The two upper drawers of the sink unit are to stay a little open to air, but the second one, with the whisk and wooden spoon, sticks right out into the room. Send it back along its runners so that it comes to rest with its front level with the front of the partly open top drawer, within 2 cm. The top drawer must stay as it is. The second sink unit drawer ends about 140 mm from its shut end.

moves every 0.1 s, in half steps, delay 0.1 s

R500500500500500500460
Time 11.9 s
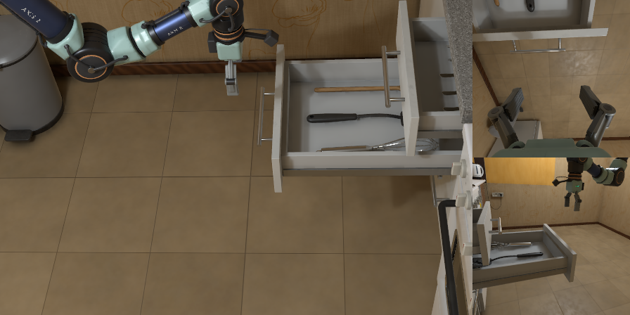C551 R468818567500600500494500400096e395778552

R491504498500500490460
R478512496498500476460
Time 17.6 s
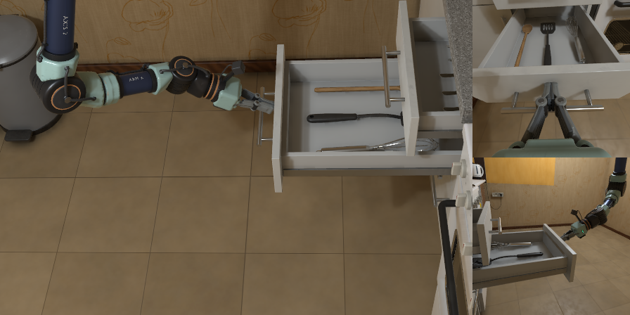C551 R485855577587549495494500400000e375793544

R595502495
R611498495
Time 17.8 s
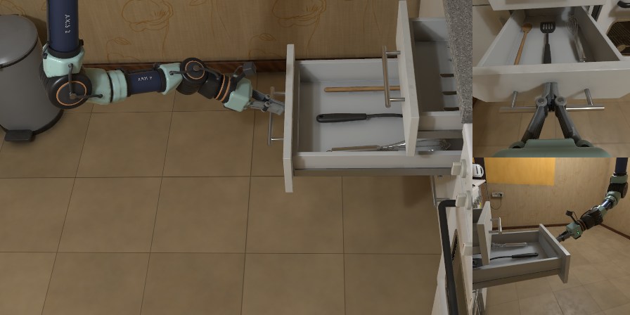C551 R496856577587549495494500400000e381796552

R613498494
R613498494
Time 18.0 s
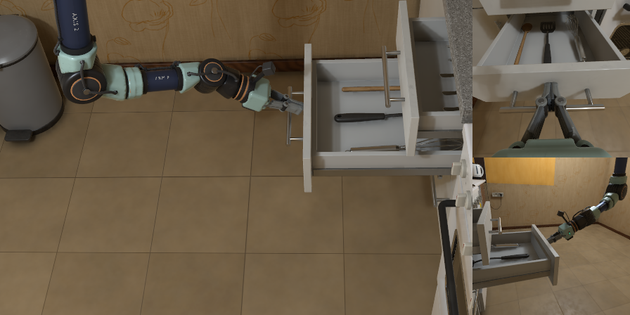C551 R505856576587549495494500400000e386797555

R612498493
R613498494
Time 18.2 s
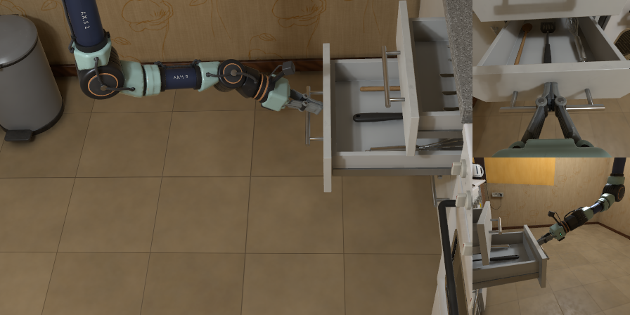C551 R516856576587549495494500400000e395798559

R611498495
R606498494
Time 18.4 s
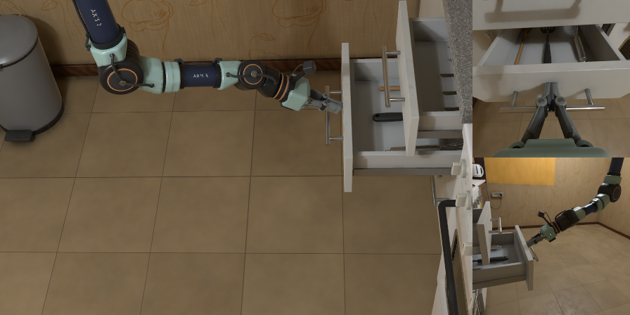C551 R531856575587548495494500400000e411798563

R598498495
R589498496
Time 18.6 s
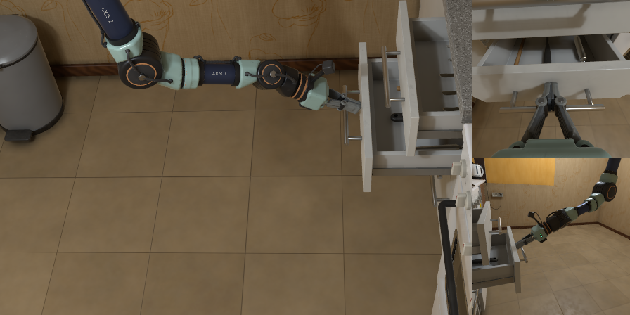C551 R539856574587548495494500400000e417797564

R574498496
R560500498
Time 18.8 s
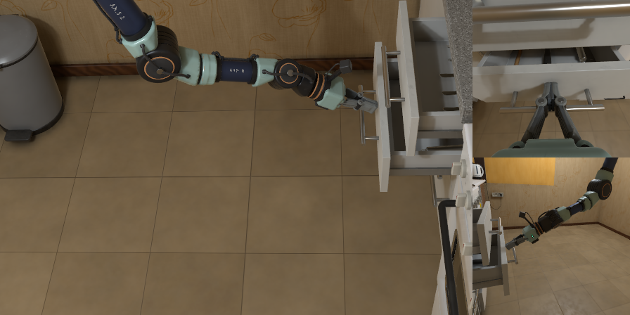C551 R548855574587548495494500400000e427794565

R547500498
R538500499
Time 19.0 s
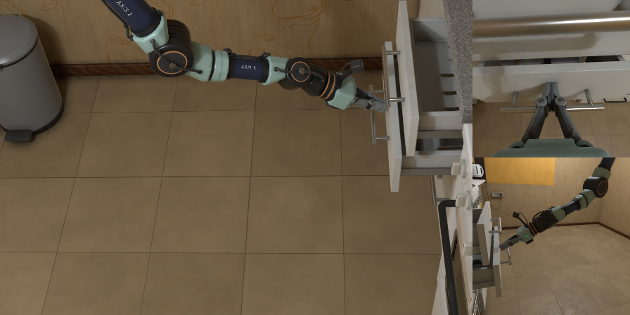C551 R554855573587548495494500400000e435792566

R526500500
R516500499
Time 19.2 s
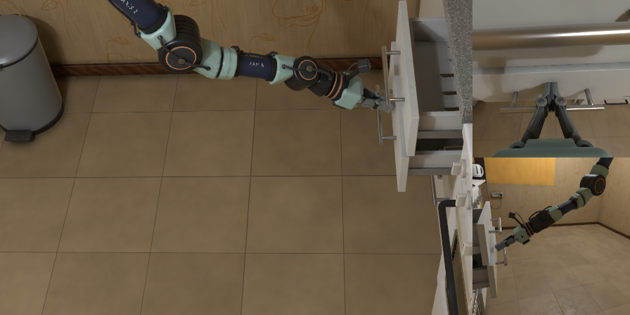C551 R558855573587549495494500400000e442789567

R507500501
hold
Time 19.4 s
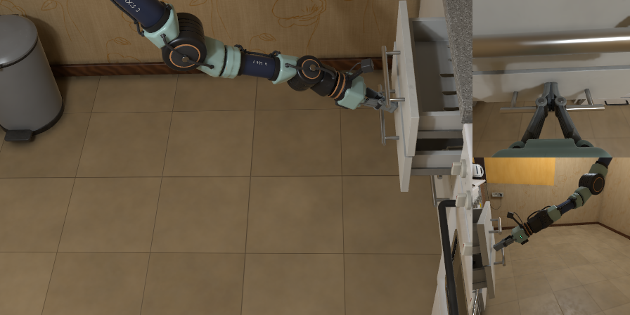C551 R558855573587549495494500400000e442788567

R503500500
hold
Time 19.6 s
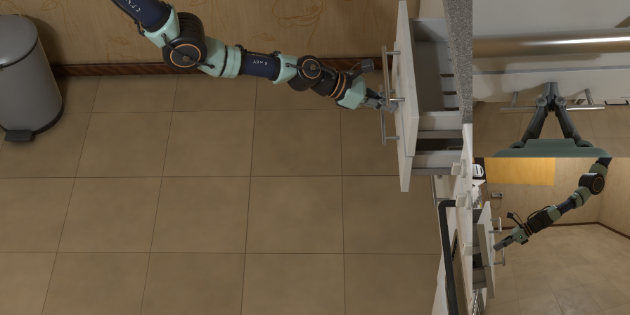C551 R558856573587549495494500400000e443788567

R500498500
R479488501
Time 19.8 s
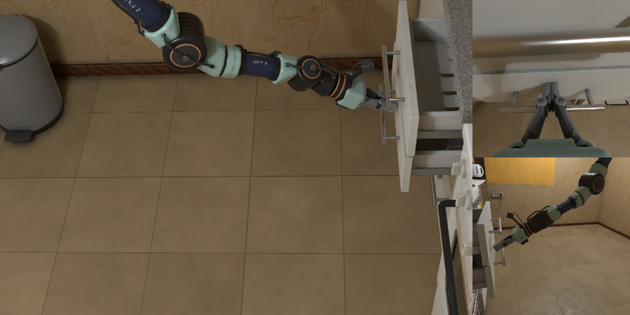C551 R558856573587549495494500400000e443788567

R450474502498500499540
R418470505500500500540
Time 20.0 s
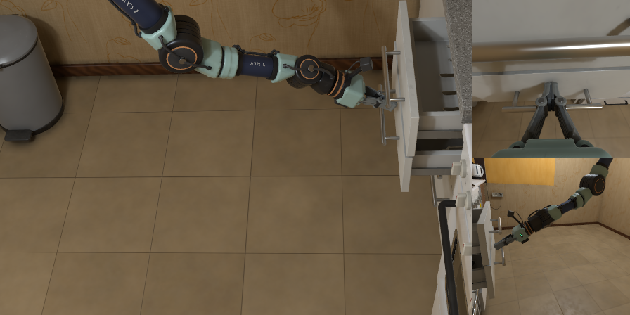C551 R556853573587549495494500400000e440789566

R404468506500500500540
R397470506500500500540
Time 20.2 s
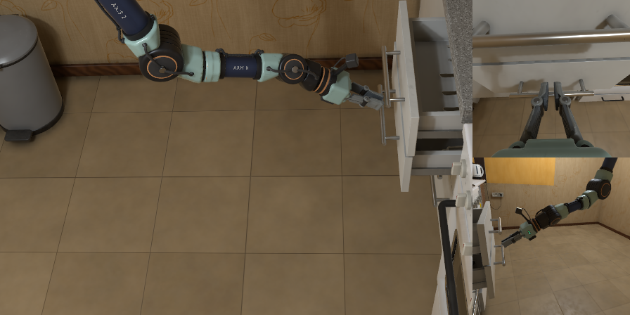C551 R544849574587549495494500400022e423796564

R394476503498500499540
R404482504500500497540
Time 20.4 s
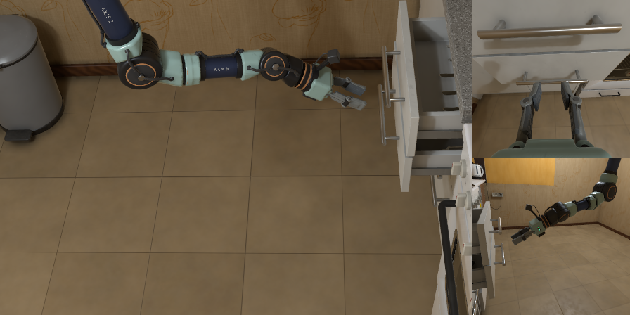C551 R536847575587549495494500400043e416797564

R419486503500500497540
R440490502500500500531
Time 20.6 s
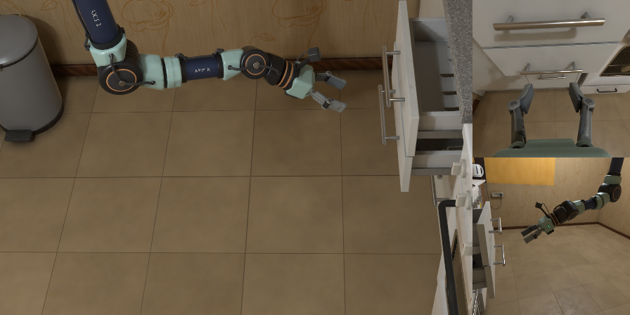C551 R526845575587549495494500400071e406798562

R459494501500500500500
R479498501
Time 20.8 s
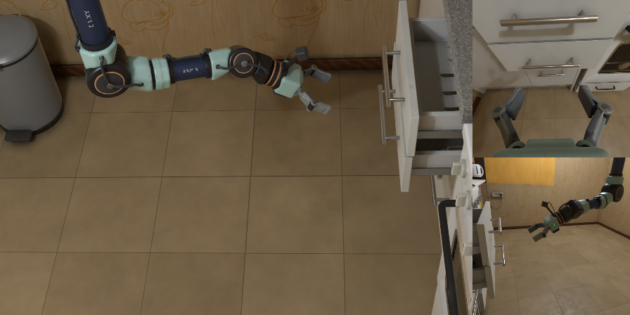C551 R520844575587549495494500400095e397798559

hold
hold
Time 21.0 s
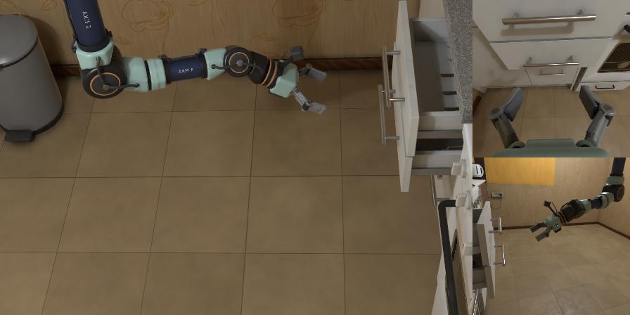C551 R519844576587549495494500400095e396798559

hold
hold
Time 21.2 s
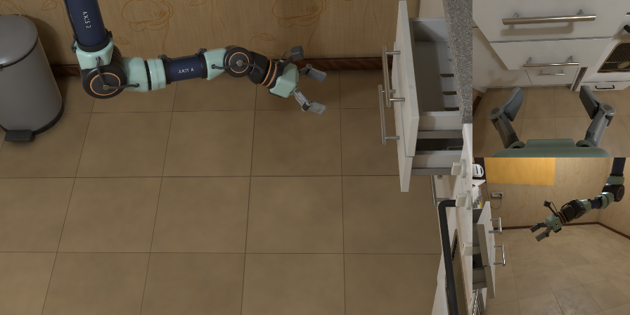C551 R519844576587549495494500400095e396798559

hold
hold
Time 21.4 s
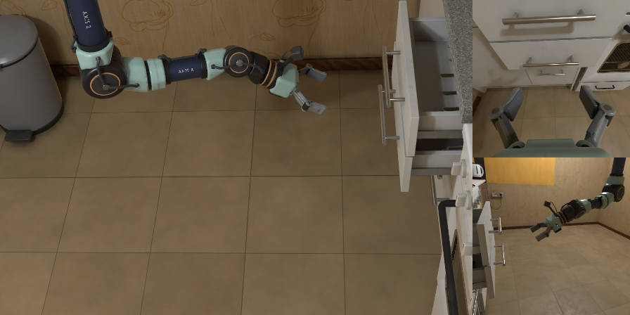C551 R519844576587549495494500400095e396798559

hold
hold
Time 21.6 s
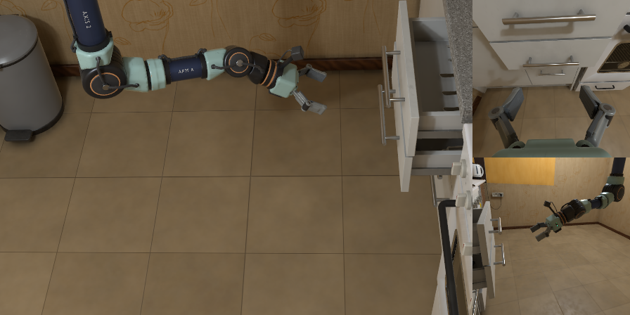C551 R519844576587549495494500400095e396798559

hold
hold
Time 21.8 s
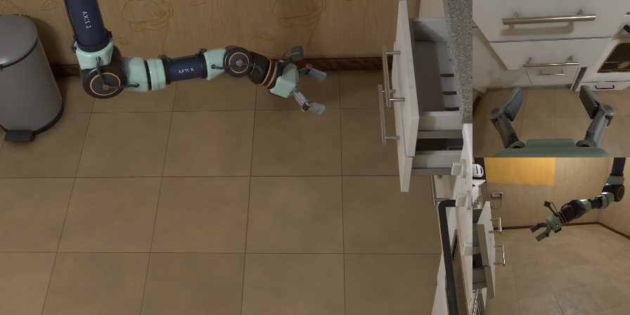C551 R519844576587549495494500400095e396798559

done
